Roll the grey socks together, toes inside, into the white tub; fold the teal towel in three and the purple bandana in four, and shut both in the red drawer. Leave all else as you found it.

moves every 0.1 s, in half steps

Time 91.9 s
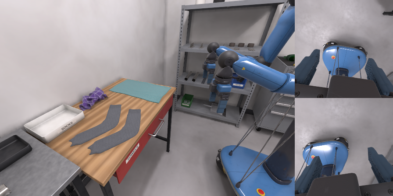C530 R607603486500600500506500600094e681568465 L582598391500600500505500600094e654560366

hold
R500494500 L500494500
R500480500e500482500 L500480500e500482500
R500468500e500466500 L500468500e500466500
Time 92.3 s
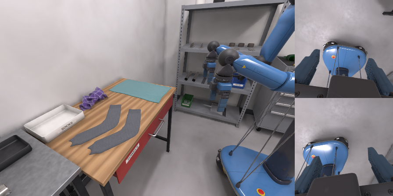C530 R607599486500600500506500600094e681566466 L582595391500600500505500600094e654559366

R500468500e502464499 L500468500e502464499
R502480499e502476499 L503480501e502478499
hold
R500498500
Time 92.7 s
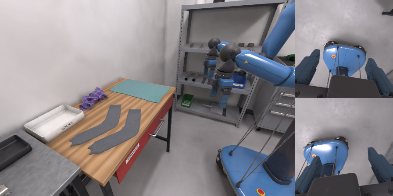C530 R608596486500600500506500600094e681561465 L582591391500600500505500600094e654554366

hold
hold
hold
R500502481501494502489 L507502481501504502489
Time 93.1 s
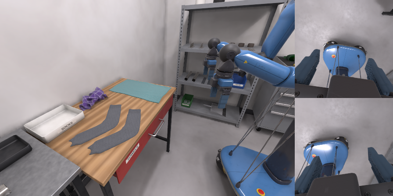C530 R607596486500600500505500600094e681561465 L582591391500600500506500600094e654554366

R498506459501488502478 L516508462499508503478
R496510427500482504500 L527516433499512506500
R495512402503474508467 L535522409500516507473
R494516386503468508500 L540526394500520507500
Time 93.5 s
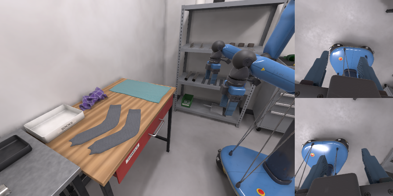C530 R606599468496600502488498599063e684562462 L588595375496600500516500599060e664558360

R492516379503468508479 L541528389498522508489
R491518378503466508500 L541528389498522508500
R491518380501466509495 L543528392497522507495
R491518385500468507500 L541526396497520507500
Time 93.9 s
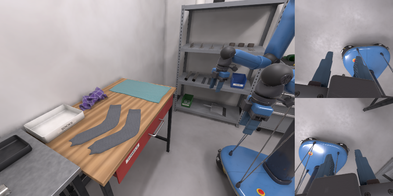C530 R604603442490599502464494593044e686562459 L597601350490600501533502594044e678562353

R492516394500470507500 L536524404498518508500
R494512419499478506500 L527518426497514507500
R496508446499486503500 L518512453498510504500
R497502473499492503500 L509506477
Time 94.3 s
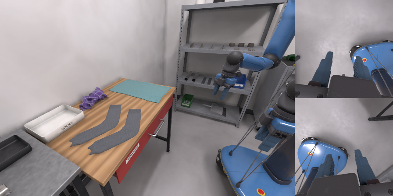C530 R602605426486599501451492587044e683561456 L602605336486599502541504591044e686562352

R500500493
hold
hold
hold
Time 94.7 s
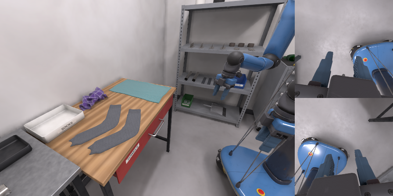C530 R602605426486599501451492587044e683561456 L602605336486599501541505591044e687562352

B501501499
B504502498
B506503497
B509505497
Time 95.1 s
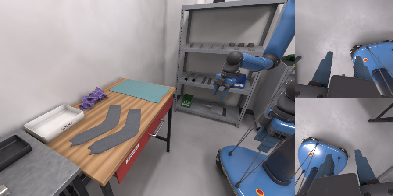C530 R601605426486599501451492587044e682561455 L600605336486599501542505591044e685562352

B511506495
R497500499 B514508494
B516509493
B519510492
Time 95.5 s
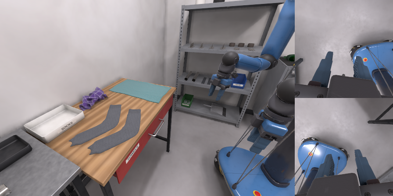C530 R594605425486599501453492588044e677561453 L592605335486599501544505590044e678562349

B521511490
B523512489
B525513489
B527515488
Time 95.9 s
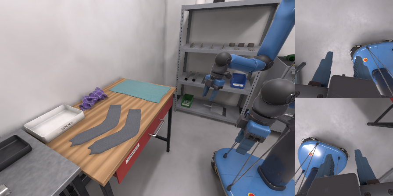C530 R584605424486599501456492589044e668561449 L579605334486599502547505588044e666562346

B529516487
B531517486
L499500498 B533517486
B534518485
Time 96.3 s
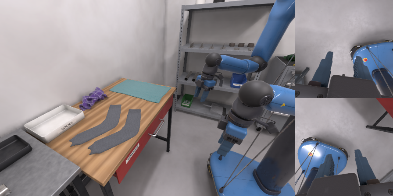C530 R571605423486599502460492591044e656561445 L561605333486599503550505586044e649562342

B535519484
B537520483
B538520483
B539520483
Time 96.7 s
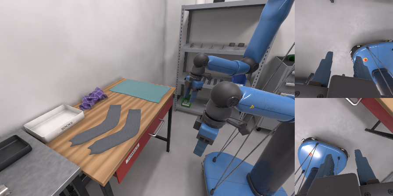C530 R555605422486599503465492593044e641561440 L541605334487599503555505584044e629562337

B539521483
B540522482
R500500500 B541522481
B542522481
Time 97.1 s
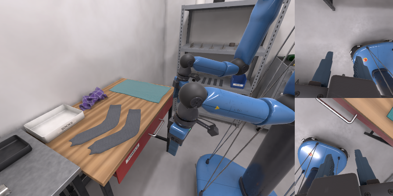C530 R537605423486599504470492595044e625561436 L518605335487599504559505580044e607562334

B542522482
B541522482
B541522482
B541522481
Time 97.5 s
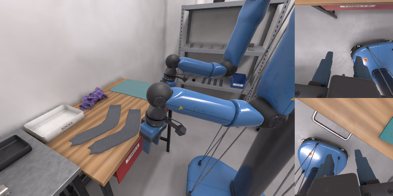C530 R520605424486599504475492597044e608561432 L496605338487599505564505577044e584562331

B541521482
B541521482
B540521482
B538521483
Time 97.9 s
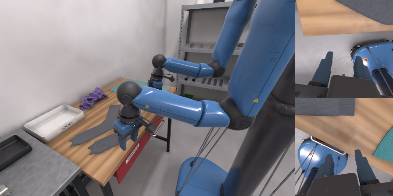C530 R503605427487599505481492598044e591561430 L474605342487599505568505573044e562562331

B537520484
B536519484
B535518484
B533518485
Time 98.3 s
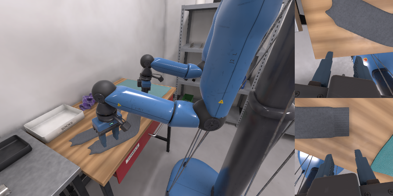C530 R488605430487599506485492599044e576561428 L455605346488599506571505570044e542562331

B532517486
B530516486
B528515487
B526515488
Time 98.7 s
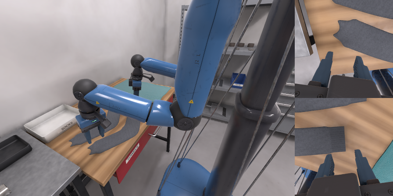C530 R475605433487599506489492599044e563561428 L439605351488599506574505567044e525562332

B524513490
B522512491
B520511491
B517509492
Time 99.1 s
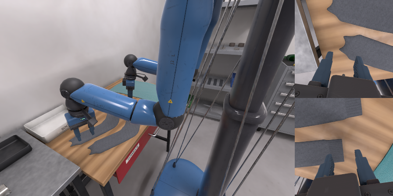C530 R466605435487599507492492599044e553561427 L428605354488599507576505565044e513562333

B515507493
B513507494
B510506495
B507504497
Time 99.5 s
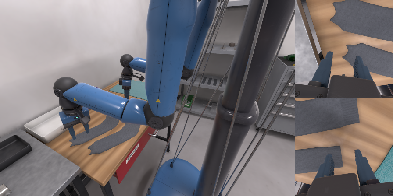C530 R462605437488599507494492600044e548561428 L422605356488599507577505563044e506562334

B505503498
hold
hold
hold
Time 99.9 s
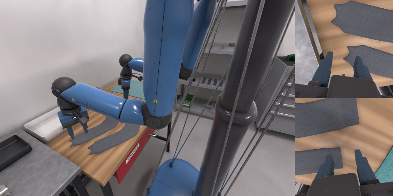C530 R461605437488599507494492600044e547561428 L421605357488599507577505563044e504562334

hold
hold
hold
R487510506499500498500 L489512505499500498500
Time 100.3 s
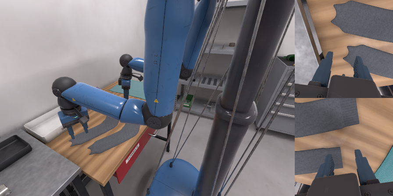C530 R461605437488599507494492600044e547561428 L421605357488599507577505563044e504562334

R474522512498500497500 L477524512498502497500
R459536517497498495500 L463534521497502495500
R449546520496498490500 L455544526496504493500
R444550524496500490500 L452550528495504492500
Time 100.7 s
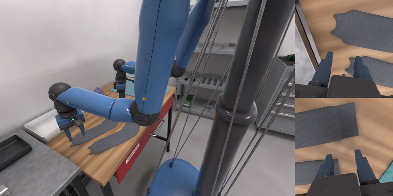C530 R452614441493600504493495600044e537559429 L413614361493600504579503561044e495561337

R441550523496500493497 L451550527495502492497
R443548522496498493497 L451550527496502493497
R447546521496498493500 L455548526496504493497
R461542517497498495500 L467542519497504495500
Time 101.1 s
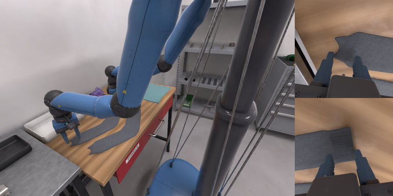C530 R440625446499600501492499600041e520552433 L402625367499600500580500560041e480557342

R474536512498500497500 L478534514498502497500
R487524506 L490524506
R498514501 L498514501
L502506499
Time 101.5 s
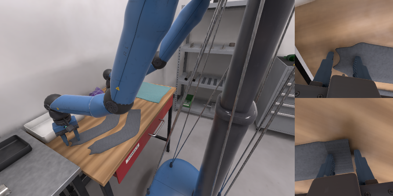C530 R437630447500600500492500600041e512548435 L400630369501600500581500559041e474555344

R503502498
hold
R500504500500500500491 L500504500500500500491
hold
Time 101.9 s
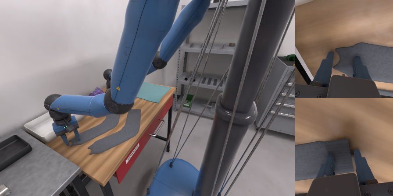C530 R437630447500600500492500600041e513548435 L400630369500600500581500559041e474555344

hold
hold
hold
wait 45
R499502498502500499490 L500504500500500500490
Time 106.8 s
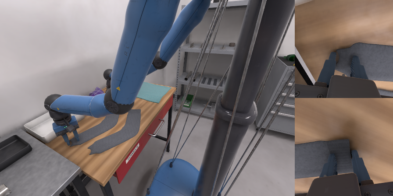C530 R437630447500600500492500600032e513548435 L400630369500600500581500559032e474555344

R500502496 L504504502
R500504493500500500490 L508504505500500500490
R501504490 L508502505498500501490
R502502489500500500490 L509504506498500501490
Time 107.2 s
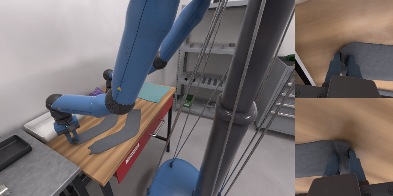C530 R437630446500600500492500600022e513548434 L401630369500600500581500559016e475555344

R502502489500500500490 L509504506500500500492
R502504489500500500490 L510504505500500500494
R502504489502500499494 L510504505
R501504487502500499495 L511504507
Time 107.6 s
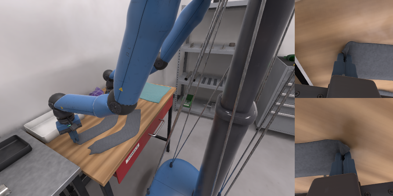C530 R438630443500600500492500600005e514549433 L403630371500600500581500559004e477556344

hold
hold
hold
R505490497501500502490 L506490498501500502500
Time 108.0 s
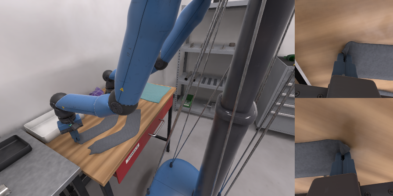C530 R437630443500600500492500600005e514549433 L404630371500600500581500559004e477556344

R507472496500500504500 L508472497502500503500
R511446495503500508500 L511446495504500507500
R521426492506502510500 L517426494506502510500
R535422485506502510500 L530422488506502510500
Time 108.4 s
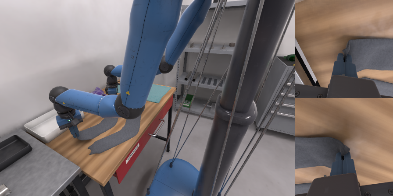C530 R440619441494600503493497600004e523554431 L406619371495600503581503559004e485559341

R548424479505504508500 L539424483505504511500
R561432473504504507500 L548432479503504508500
R571438470503504505500 L558438475502504506500
R577448465502506503500 L565448471502506503500
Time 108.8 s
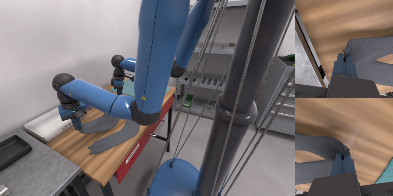C530 R453604436488599507496493600004e538559428 L416604366488599506582507556004e497562337

R581456463499506503500 L570456468501506502500
R587472462 L577472465
R591488461499502498500 L585488465499502498500
R596500461500504496500 L588500463498504497500
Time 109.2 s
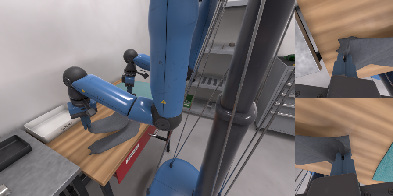C530 R471597427487599507499493600004e555562426 L433597359487599507584507554004e513562331

R598508460497504495500 L590508462497504495500
R591510461497502495500 L586510464
R582512465 L577512468498502497500
R553518479498502497500 L548518479497502495500
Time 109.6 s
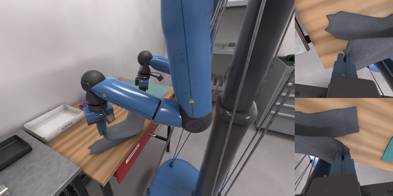C530 R491599418490599506500494600004e573562429 L451599351490599506585506552004e532559326

R517526494497502495500 L515526493497500495500
R479536508 L478536509498500497500
R452544518498500497500 L451546519498500497500
R440552521498500497500 L441552523497500495500
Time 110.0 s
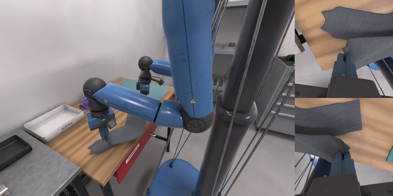C530 R489607419493600504501496600004e571562428 L449607352493600504586504552004e529560327

R443558522498500497500 L444556524
R450556522498500497500 L452556521498500497500
R458552520498500497500 L457554518497500495500
R466548514497500495500 L465548515497500495500
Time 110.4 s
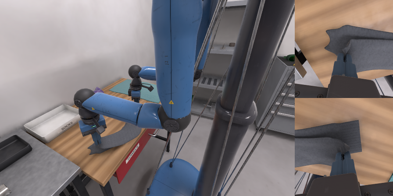C530 R477619424496600502501498600004e559562427 L437620356497600502586502552004e515562331

R474544512497500495500 L474542512497500495500
R482532509498500497500 L482530509500500496500
R489520505498500497511 L487518506501500497511
R494508506 L492508498
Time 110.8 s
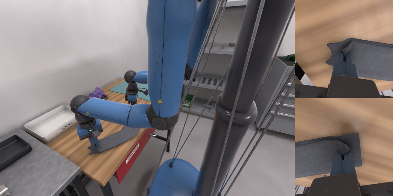C530 R473627426500600500500500600004e553562427 L433627359500600500586500551004e508562333

R499500510500500500526 L492502495498500501527
R501498513 L491500494
R501498513500500500513 L489498493500500500508
R499494522 L481494488
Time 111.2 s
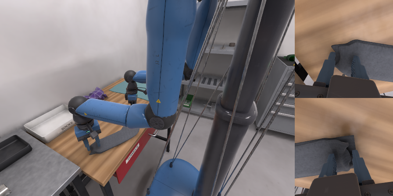C530 R473627429500600499500501600034e552562427 L431627357500600500586500552034e506562333

R499488529 L475488483
R500484533 L471482480
R502482537 L472480482500500500524
R506482532502504503500 L487476487506500498500
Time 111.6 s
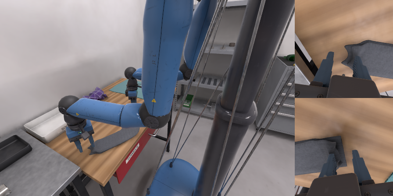C530 R473624436500600499500501600034e552562428 L424624354500600500586500552048e502562334

R514482529503508505503 L505468492511502495522
R524476542504514510500 L518452491516502492500
R531466556504518514505 L524442489522502491500
R536460565504522514500 L521448492521502492500
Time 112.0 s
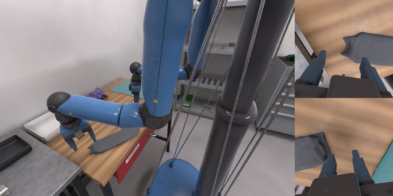C530 R477618445493600502510499599034e560562427 L427614352506599513586489550070e503562333

R538460568504522514507 L513464494513500494500
R539460573505522516500 L505482497507500496500
R539460573505524516500
R538458571505524516500
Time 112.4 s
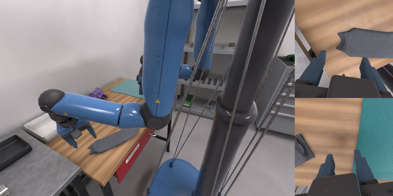C530 R486609461482598507528498596041e569562423 L429609351509598519586483548070e503562333

R538458571505522516503 L500500500
R537460569505522516500
R535464563504520514500
R525472548505516511500
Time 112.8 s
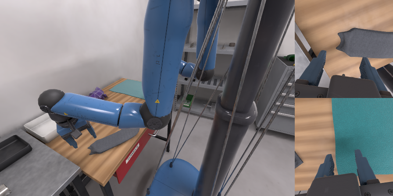C530 R495600475472595513543500590044e572561418 L429609351509598519586483548070e503562333

R515482531504510507500
R507490515501506502500
R502496506500502500500
hold
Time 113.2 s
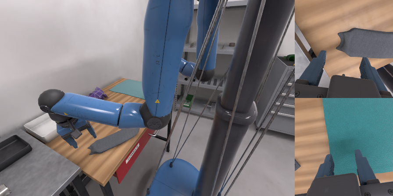C530 R497598480470594516547500588044e571561418 L429609351509598519586483548070e503562333

hold
L502516506496498498489
L501536513493498497478
L501556521490498495500
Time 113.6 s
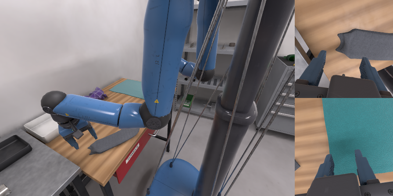C530 R497598480470594516547500588044e571561418 L429613352510598517585483550070e502562333

L502570525487496494500
L501566521488496496500
L501554513492498498500
L502534506
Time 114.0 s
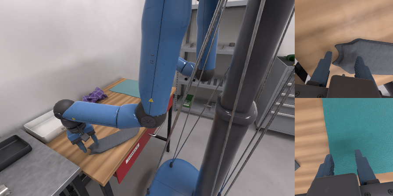C530 R497598480470594516547500588044e571561418 L429627357513599509583484553048e500562335

L501520502500498500491
hold
L503504501500500500491
L506504501
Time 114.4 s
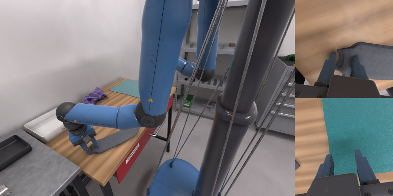C530 R497598480470594516547500588044e571561418 L429629357513599508583485554030e499562335

L508502505502500499491
L511502507
L511502507502500499490
L511502507
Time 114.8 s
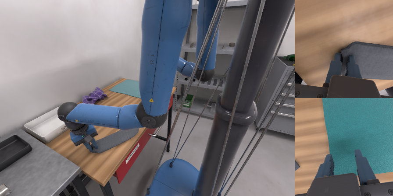C530 R497598480470594516547500588044e571561418 L431630358513599509583484553012e501562335

L509502506500500500494
L509502506500500500494
R499500498 L508502505
L510504505
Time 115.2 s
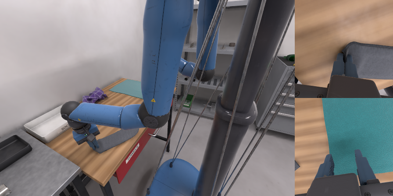C530 R497598480470594516547500588044e571561418 L433630359513599509583484553005e502562334

L510502505
L510490505498500501490
L510478505498500504500
L513462509495500508500
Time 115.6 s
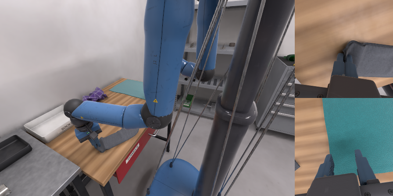C530 R497598480470594516547500588044e571561417 L435627360511599508583486554005e505562334

L516452511491500513500
L527456516487500517500
L537468524484500524500
L543482530480500529500
